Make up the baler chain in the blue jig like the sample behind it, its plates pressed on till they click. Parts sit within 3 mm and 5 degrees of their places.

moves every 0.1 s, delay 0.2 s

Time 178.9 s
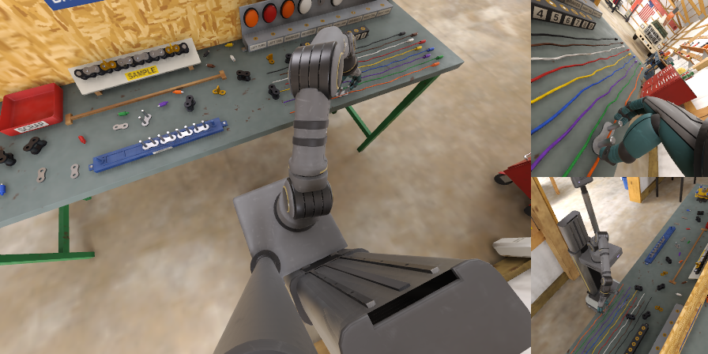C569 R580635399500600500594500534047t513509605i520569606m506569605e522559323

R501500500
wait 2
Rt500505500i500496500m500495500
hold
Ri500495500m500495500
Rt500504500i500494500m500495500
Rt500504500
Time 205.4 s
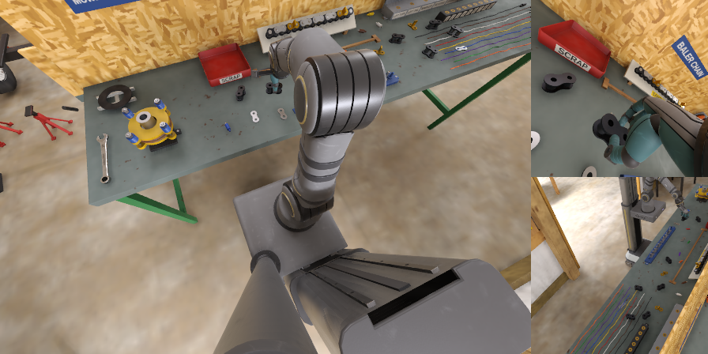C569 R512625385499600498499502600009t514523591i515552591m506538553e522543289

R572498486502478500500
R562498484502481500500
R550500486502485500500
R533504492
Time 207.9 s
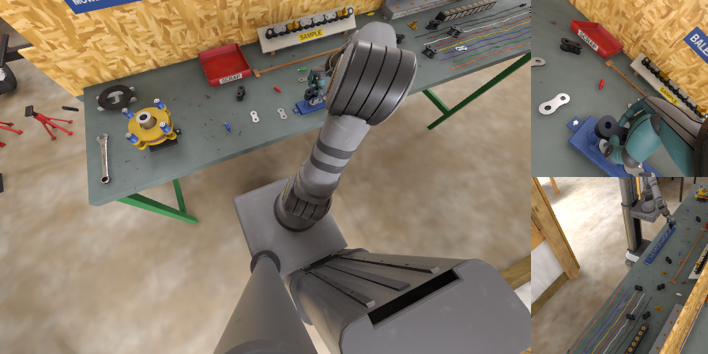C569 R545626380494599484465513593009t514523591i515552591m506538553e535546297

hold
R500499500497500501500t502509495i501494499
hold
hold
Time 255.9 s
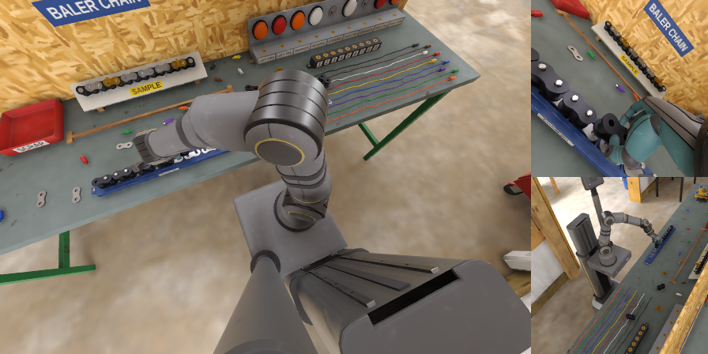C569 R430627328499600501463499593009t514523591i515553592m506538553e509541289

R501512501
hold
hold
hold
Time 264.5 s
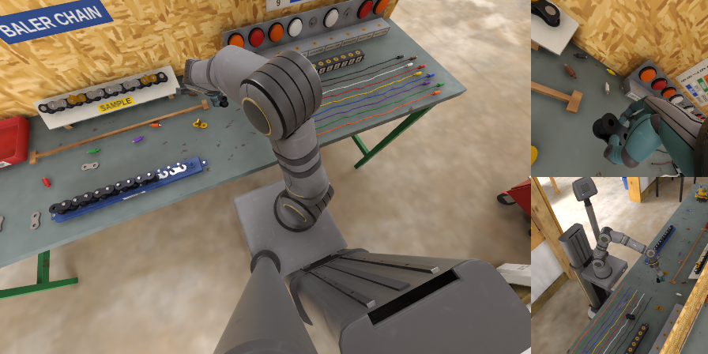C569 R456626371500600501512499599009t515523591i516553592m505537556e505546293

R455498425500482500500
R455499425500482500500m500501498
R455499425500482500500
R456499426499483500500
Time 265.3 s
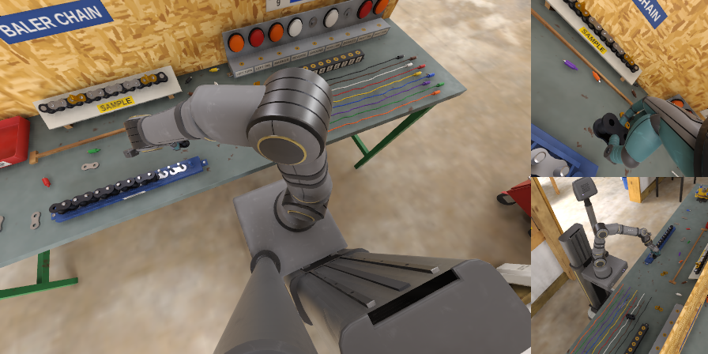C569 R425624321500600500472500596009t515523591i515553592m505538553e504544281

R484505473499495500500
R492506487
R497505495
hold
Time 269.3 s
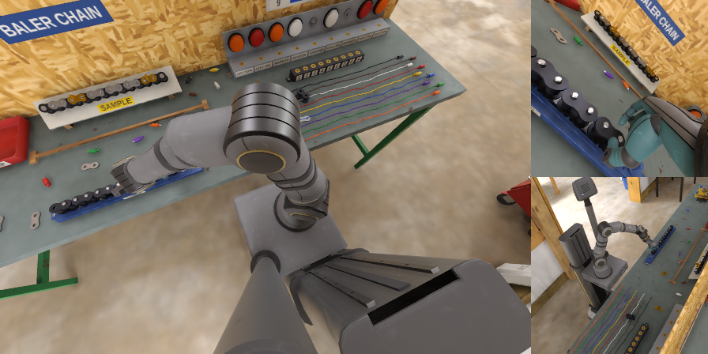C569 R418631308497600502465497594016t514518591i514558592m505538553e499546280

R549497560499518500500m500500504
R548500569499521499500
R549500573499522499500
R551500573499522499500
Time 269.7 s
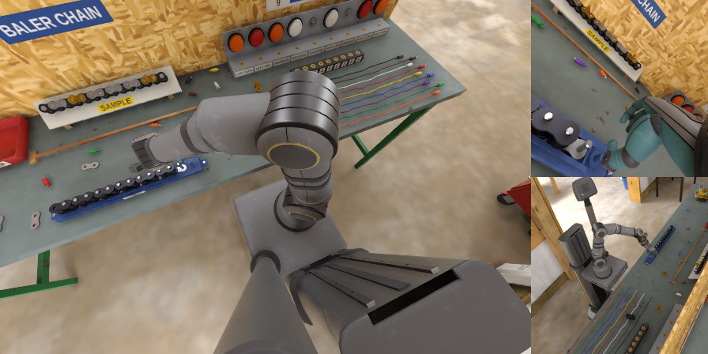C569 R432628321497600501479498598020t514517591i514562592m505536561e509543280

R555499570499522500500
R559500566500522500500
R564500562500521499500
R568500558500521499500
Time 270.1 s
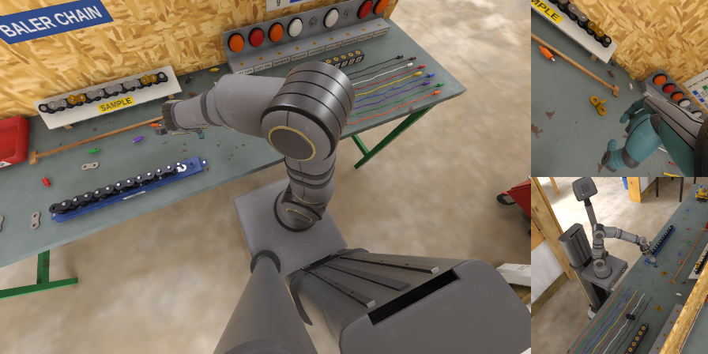C569 R448628344497600500503500600019t513517591i514562592m505536562e511543283

R572500553500520499500
R575500548500520499500
R578500542500520499500
R580500538500520499500
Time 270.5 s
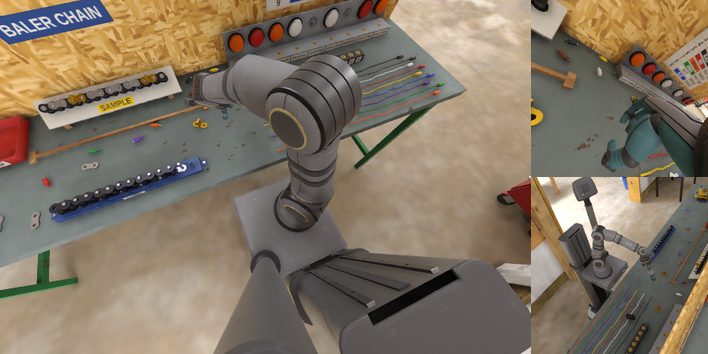C569 R469628363498600501526500597019t513517591i514562592m505536562e513543286

R582500532499520499500
R584500526499519499500
R586499520500519499500
R586499516500519499500
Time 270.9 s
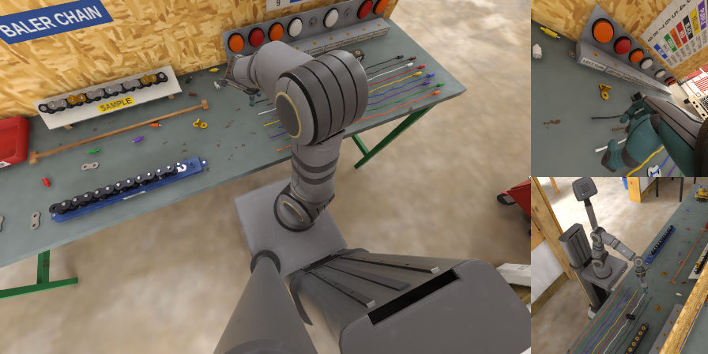C569 R495628376499600500547500588019t513517591i514562592m505536562e515543289

R580501519500518499500
R571503525500516500500
R559509529500513499500
R547513527500510499500
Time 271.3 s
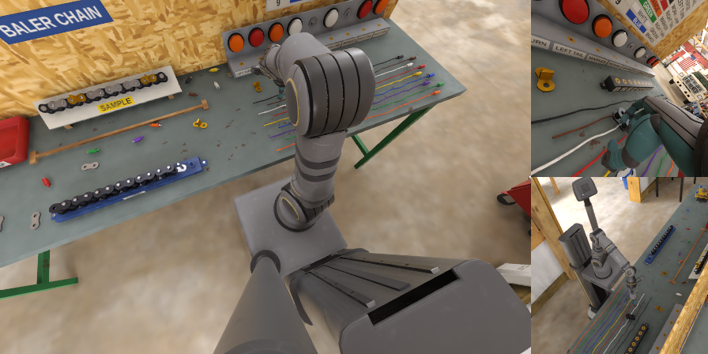C569 R522628382499600500564501577019t513517591i514562592m505536562e518543292

R531517520500507499500
R518517511
R508512505501502500500
hold
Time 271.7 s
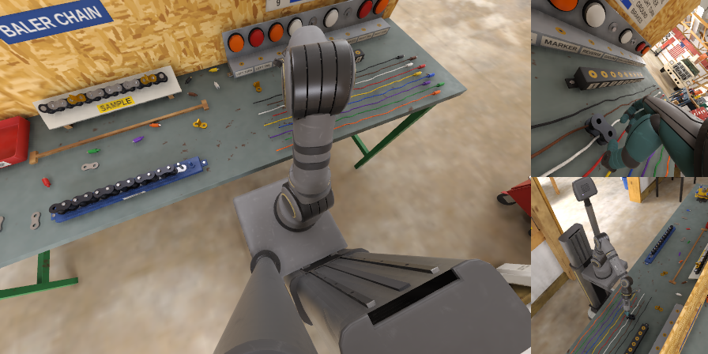C569 R538631390500600499573501568019t513517591i514562592m505536562e516547301

hold
R499500501500500500500
hold
R500500500
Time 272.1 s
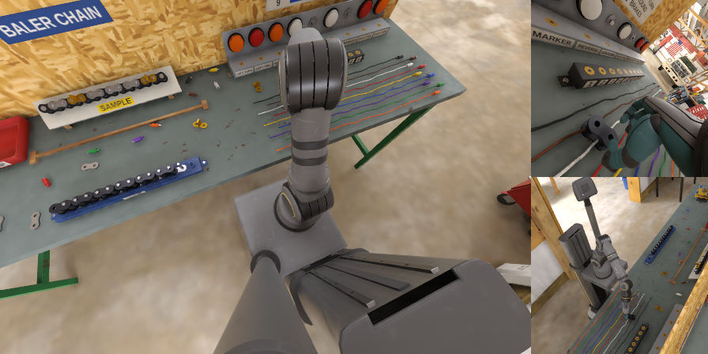C569 R541634391500600500575500566019t513517591i514562592m505536562e515548304

R499502502
R496507504
R494512506
R495517505
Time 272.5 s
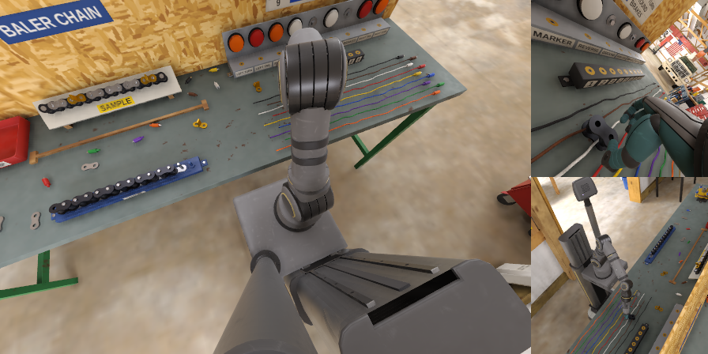C569 R540635391500600500575500566019t513517591i514562592m505536562e515548304

R497516504
R499513502
R500508501
hold
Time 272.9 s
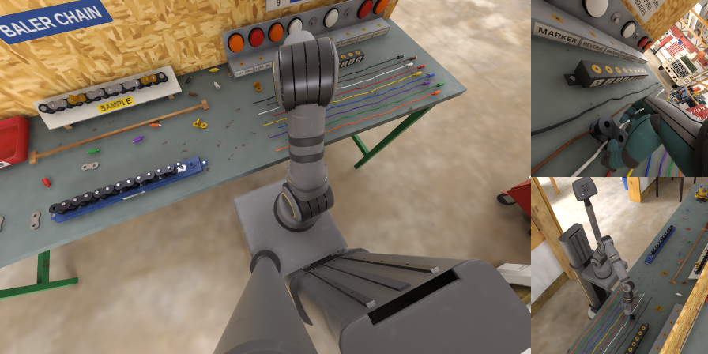C569 R539639393500600500575500566019t513517591i514562592m505536562e513550307

hold
hold
hold
hold
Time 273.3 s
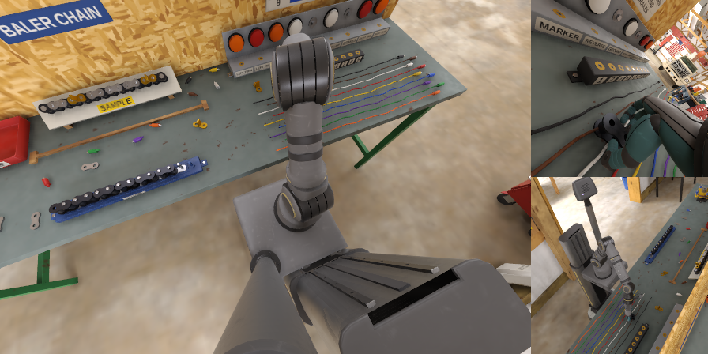C569 R539641393500600500575500567019t513517591i514562592m505536562e513551308

R500500500
R499500500
hold
hold
R500500500
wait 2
Rt501505500i501495500
hold
Ri501495500
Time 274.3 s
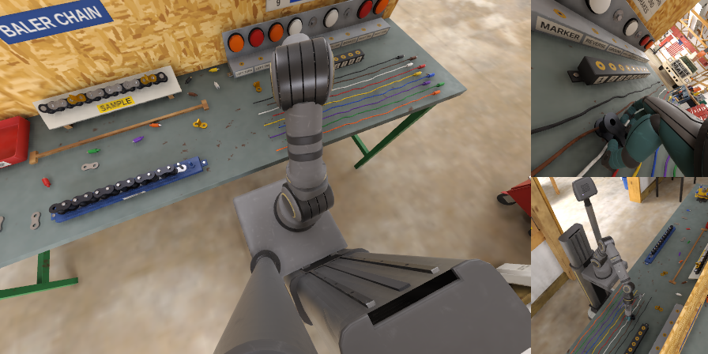C569 R538641393500600500575500567018t514517591i514561592m505536562e513551308

Ri500495500
Rt500502500i500495500
Rt500502500i499500500
Rt499499499i500498499
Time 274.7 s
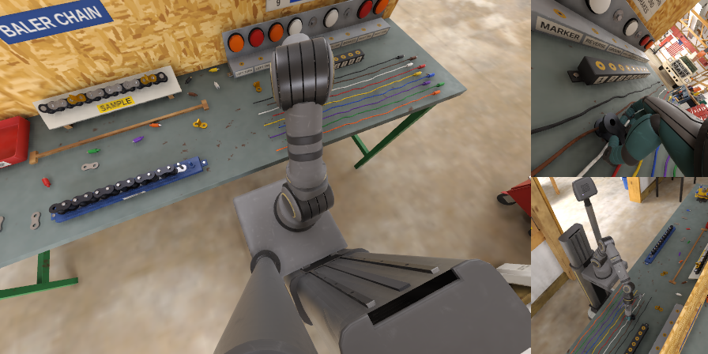C569 R538641393500600500575500567011t514522591i514555592m505536562e513551308

Rt500502498i501496497m500500499
Rt500505497i501492496m500500497
Rt501507498i501493497
R500493500t501507498i501493498m500500497
R500482500500499500500i501492498m500500497
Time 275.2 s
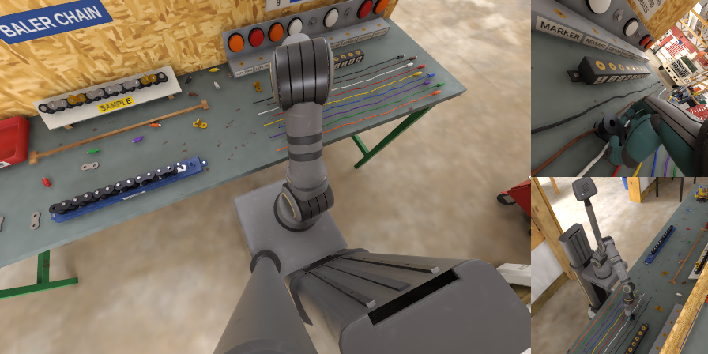C569 R538641393500600500575500567010t514522590i515554591m505536561e513551308

R494467495500497500500
R484456487500493500500m500500497
R468455475500488500500
R451465463500484500500
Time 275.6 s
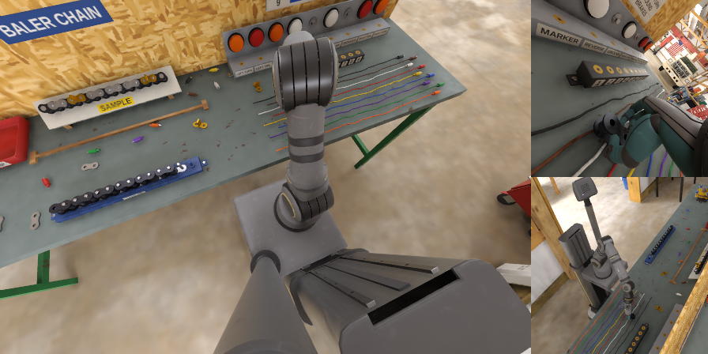C569 R538637392500600500574500567009t515523590i515553592m505536557e514549306

R438479461500481500500m500501498
R428490467499480500500
R423496475499478500500
R418499479499478500500
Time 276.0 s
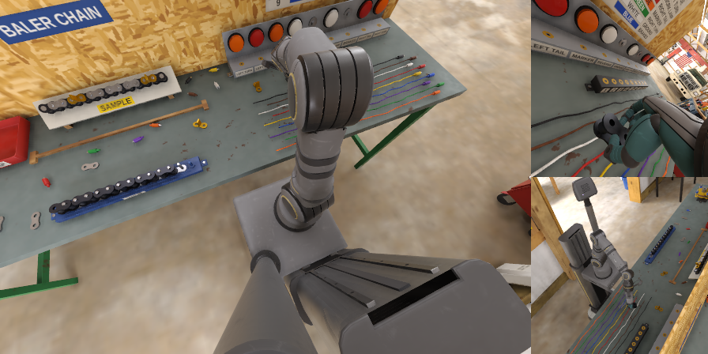C569 R522624381500600501561500579009t515523590i515553592m505537554e520542288

R416500478500477501500
R416500473500477501500
R418500468500477501500
R421500462499478500500
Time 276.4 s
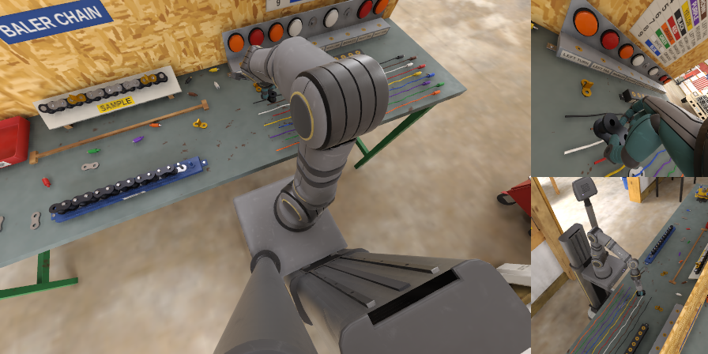C569 R499624375500600500543500590009t515523590i515553592m505537554e519542286

R424500457499478500500
R427499452499478500500
R431499446500478501500
R435499442500478501500
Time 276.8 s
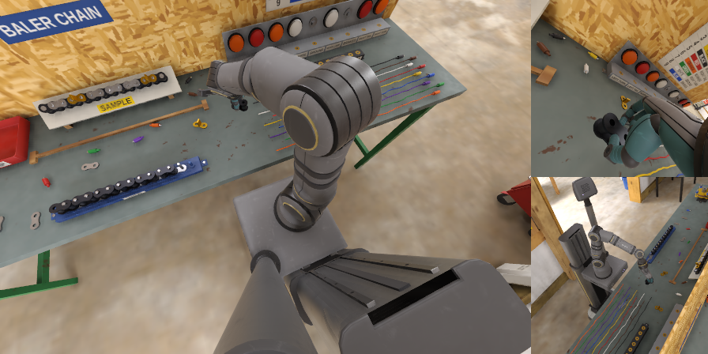C569 R473624364500600500519500598009t515523590i515553592m505537554e516542285

R439499437500478501500
R444499433499478500500
R453499430499479500500
R464500428499480500500
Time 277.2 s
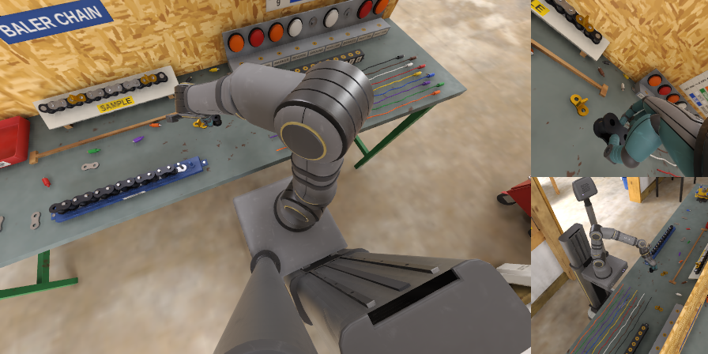C569 R449624344500600500491500600009t515523590i515553592m505537554e514542282

R473499433500482501500i502491496m500501499
R475499443500485501500
R478501459500489501500
R483506476
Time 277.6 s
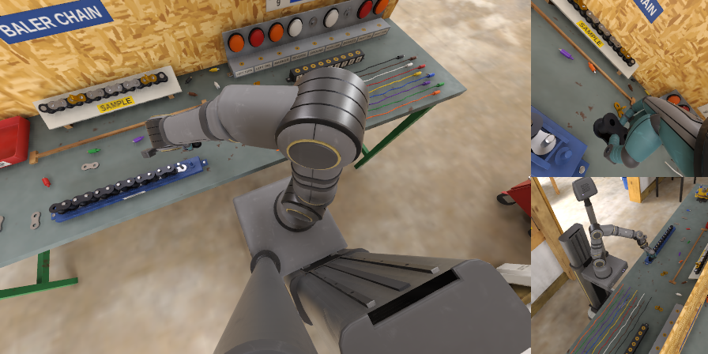C569 R438624324500600500472500596009t515523590i515553592m505537553e515542279

R490507489499497500500
hold
hold
hold
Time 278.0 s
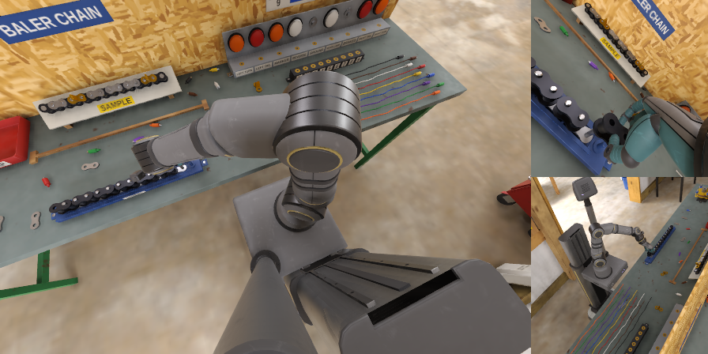C569 R432625313500600500463500593010t515523590i515553592m505538553e513542279

hold
hold
hold
R501499502
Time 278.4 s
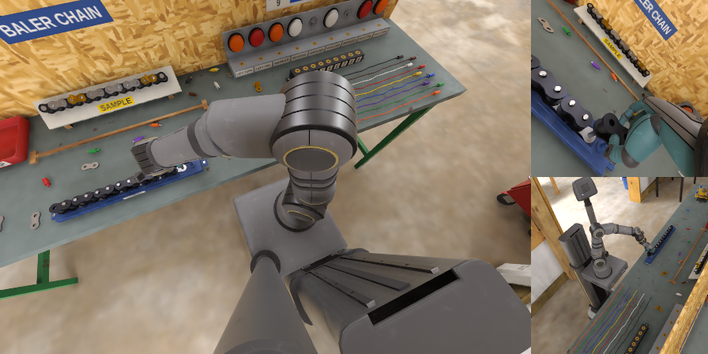C569 R431626313500600500463500593010t515523590i515553592m505538553e512542279

hold
hold
hold
R502502501502501500500
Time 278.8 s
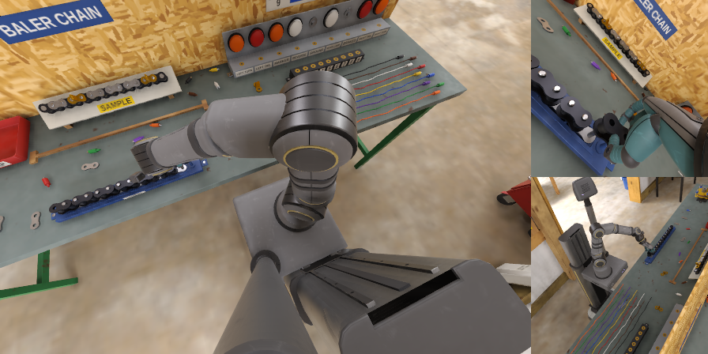C569 R431626313500600500463500593010t515523590i515553592m505538553e512542279

R503504500504502500500
R502505500505502500500
R501506500
R501507501
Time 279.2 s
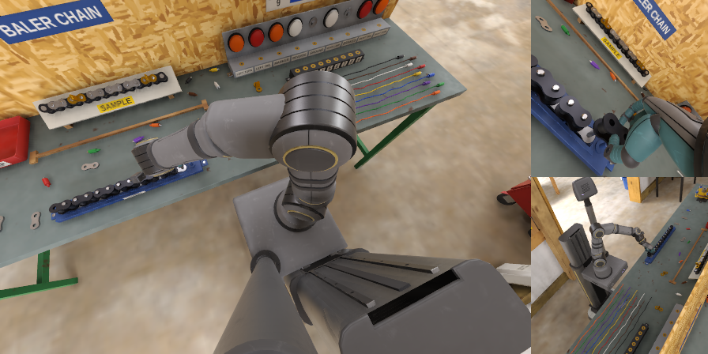C569 R432627313500600502464498593010t515523590i515553592m505538553e512542279

R501509501
R501510501
R501511501
R501513501
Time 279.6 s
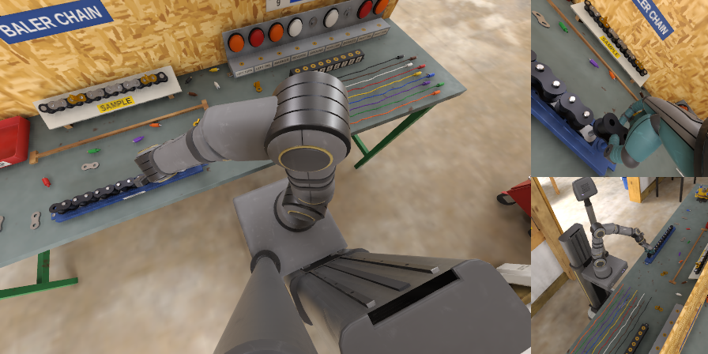C569 R432629313500600505465496593010t515523590i515553592m505538553e510543279

R500515501
R500514501
R500511501
R501507500
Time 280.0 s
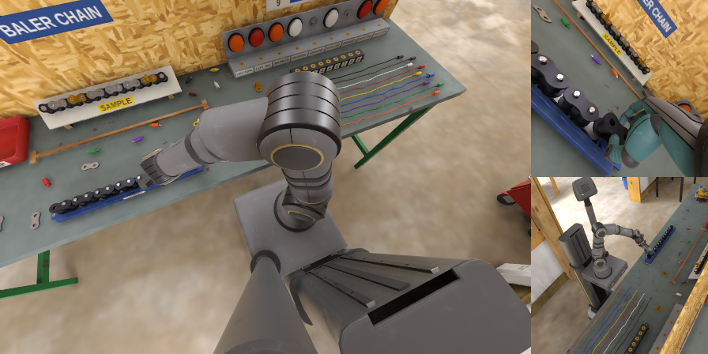C569 R432633313500600505465496593010t515523590i515553592m505538553e508543280

hold
hold
hold
Rt501504498i501493496
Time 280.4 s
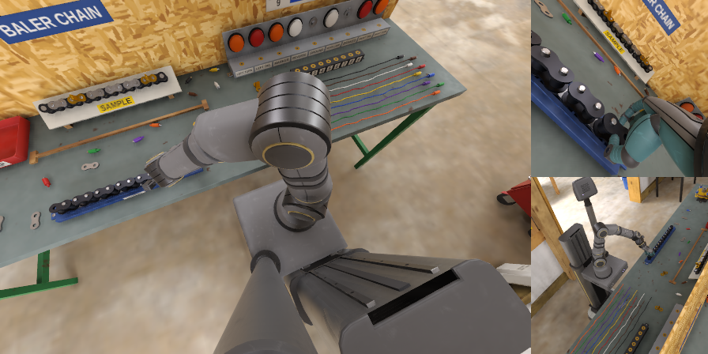C569 R432636313500600505465496593010t515523590i515553592m505538553e506544281

Rt500502500i500498499
Rt500499500i500501500
R501496501t499498500i500501500
R501488501t499498500i500501500
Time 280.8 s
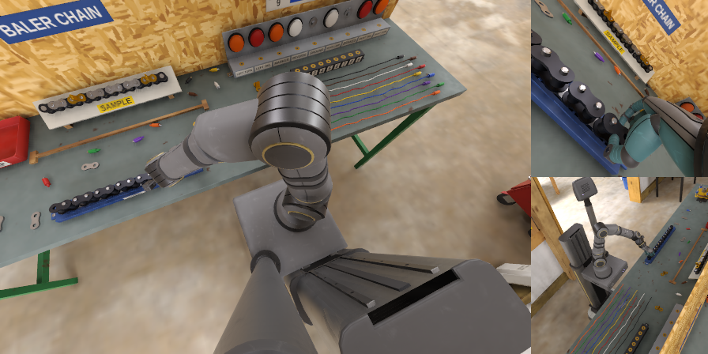C569 R432636313500600505465496593010t515523591i515554592m505538553e506544281

R502478504t499497500i500502500
R509475518499505500500t499495499i499507499m500500501
R518478535499511500500m500499504
R530486553499519501500t500498500i499504499m500500505
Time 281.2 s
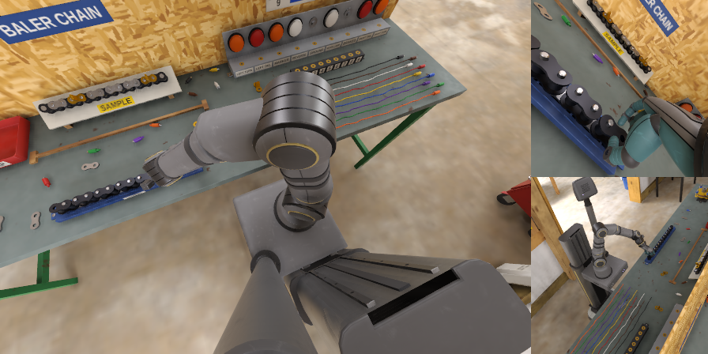C569 R432632313500600505465496593014t514520591i515556592m505538553e510543280

R538492564499525501500m500500505
R546497569499530501500m500500505
R549498571499533501500m500499504
R550500572500535501500m500499503
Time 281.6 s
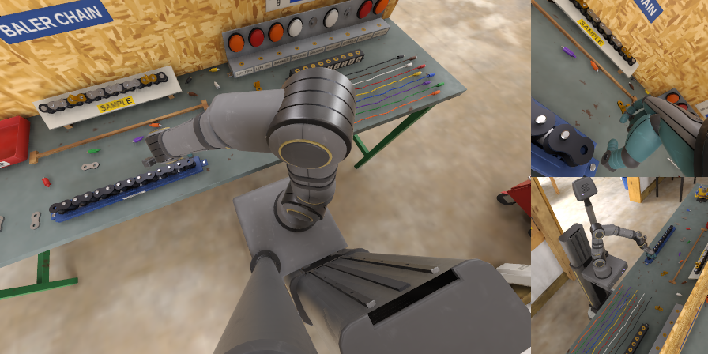C569 R439628326500600503480497598020t514517590i514562591m505538557e512542281

R549500572500537501500m500499502
R549500573500538500500
R548500573499539500500e477512527
R548500574499539500500
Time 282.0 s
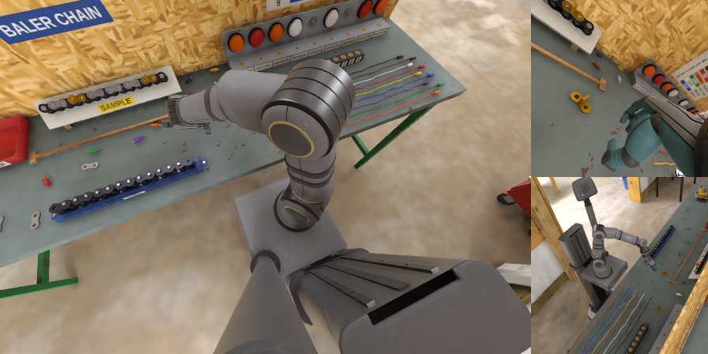C569 R456628352500600502523498597019t514517591i514562591m505536562e509544287

R547500573499538501500
R547500573500537501500
R547500573500535500500
R546502571500533500500
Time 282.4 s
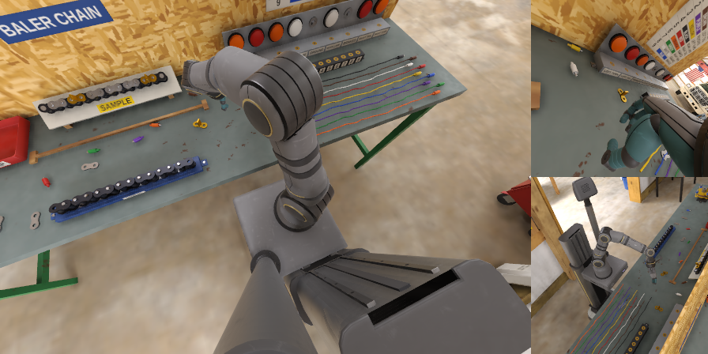C569 R470627372500600501558500582019t514517591i514562591m505536562e503547295

R544505567500529500500
R537511557500523500500
R530517545500518500500
R519519529500511500500
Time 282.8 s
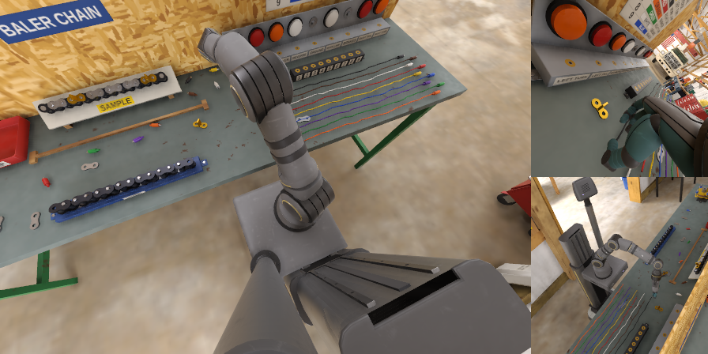C569 R486628397500600500586500551019t514517591i514562591m505536562e497562315

R510518516501507500500
R504512506
hold
hold
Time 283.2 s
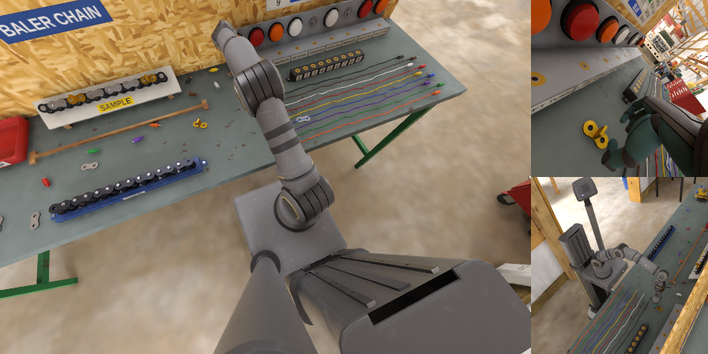C569 R493634406500600499592500539019t514517591i514562591m505536562e496570322

hold
hold
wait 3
R500499499
hold
